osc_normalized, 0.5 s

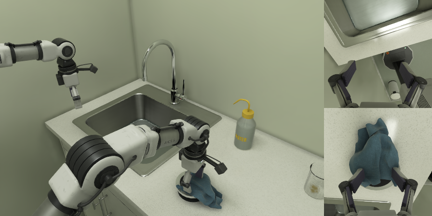R 677 -316 954, -1 -1 -100, -99 -15 1, 74. L 577 201 1108, 0 0 -100, -35 -94 0, 96. Camera 210 -680 1632, 58 61 -54, 70 -71 -5

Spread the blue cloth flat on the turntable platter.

[0.010, 0.009, 0.290, 0.004, 0.002, -0.001, -0.17, 0.000, -0.002, -0.001, 0.000, 0.000, 0.000, -1.00]
